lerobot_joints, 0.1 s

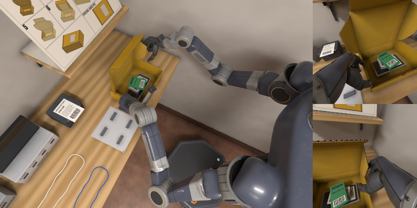R joints 12 52 -31 79 20 -79 52, 662 -94 165, 16 44 -88, 94 -34 0, 29, tips 15 16 124, 15 77 125, 6 44 74, -10 40 66, -21 39 60. L joints 40 39 -58 100 29 -73 51, 562 114 95, 10 -46 -88, -98 -22 0, 30, tips 16 -15 124, 15 -78 125, 6 -44 74, -10 -41 66, -21 -39 60. Torso joints 540. Base. Camera 295 410 889, 19 -40 -90, -78 -62 11
{"right_j1.pos": 12.2, "right_j2.pos": 52.3, "right_j3.pos": -30.8, "right_j4.pos": 78.6, "right_j5.pos": 19.7, "right_j6.pos": -78.6, "right_j7.pos": 52.1, "right_grip.pos": 31, "right_thumb_x.pos": 14.9, "right_thumb_y.pos": 16.0, "right_thumb_z.pos": 124.2, "right_index_x.pos": 14.8, "right_index_y.pos": 77.1, "right_index_z.pos": 125.1, "right_middle_x.pos": 6.3, "right_middle_y.pos": 43.7, "right_middle_z.pos": 74.1, "right_ring_x.pos": -10.0, "right_ring_y.pos": 40.1, "right_ring_z.pos": 66.3, "right_little_x.pos": -21.4, "right_little_y.pos": 38.9, "right_little_z.pos": 59.6, "left_j1.pos": 39.8, "left_j2.pos": 38.6, "left_j3.pos": -57.7, "left_j4.pos": 99.6, "left_j5.pos": 28.7, "left_j6.pos": -72.5, "left_j7.pos": 51.3, "left_grip.pos": 32, "left_thumb_x.pos": 16.2, "left_thumb_y.pos": -15.3, "left_thumb_z.pos": 124.4, "left_index_x.pos": 15.0, "left_index_y.pos": -77.6, "left_index_z.pos": 125.2, "left_middle_x.pos": 6.0, "left_middle_y.pos": -43.8, "left_middle_z.pos": 74.3, "left_ring_x.pos": -9.5, "left_ring_y.pos": -40.6, "left_ring_z.pos": 65.7, "left_little_x.pos": -21.2, "left_little_y.pos": -39.2, "left_little_z.pos": 59.8, "t1.pos": 539.9, "forward.pos": 0.0, "left.pos": 0.0, "turn_left.pos": 0.0}

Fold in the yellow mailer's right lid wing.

{"right_j1.pos": 10.7, "right_j2.pos": 53.6, "right_j3.pos": -31.2, "right_j4.pos": 77.0, "right_j5.pos": 18.1, "right_j6.pos": -78.8, "right_j7.pos": 53.6, "right_grip.pos": 29, "right_thumb_x.pos": 15.1, "right_thumb_y.pos": 16.1, "right_thumb_z.pos": 124.2, "right_index_x.pos": 15.8, "right_index_y.pos": 73.9, "right_index_z.pos": 124.9, "right_middle_x.pos": 6.3, "right_middle_y.pos": 43.7, "right_middle_z.pos": 74.2, "right_ring_x.pos": -10.0, "right_ring_y.pos": 40.1, "right_ring_z.pos": 66.3, "right_little_x.pos": -21.2, "right_little_y.pos": 38.9, "right_little_z.pos": 59.7, "left_j1.pos": 39.8, "left_j2.pos": 38.2, "left_j3.pos": -58.0, "left_j4.pos": 99.1, "left_j5.pos": 28.3, "left_j6.pos": -72.2, "left_j7.pos": 51.2, "left_grip.pos": 34, "left_thumb_x.pos": 12.2, "left_thumb_y.pos": -14.4, "left_thumb_z.pos": 124.3, "left_index_x.pos": 14.0, "left_index_y.pos": -80.1, "left_index_z.pos": 125.8, "left_middle_x.pos": 6.0, "left_middle_y.pos": -43.9, "left_middle_z.pos": 74.4, "left_ring_x.pos": -9.6, "left_ring_y.pos": -41.0, "left_ring_z.pos": 64.9, "left_little_x.pos": -20.7, "left_little_y.pos": -39.4, "left_little_z.pos": 59.1, "t1.pos": 539.6, "forward.pos": 0.1, "left.pos": 0.0, "turn_left.pos": 0.0}
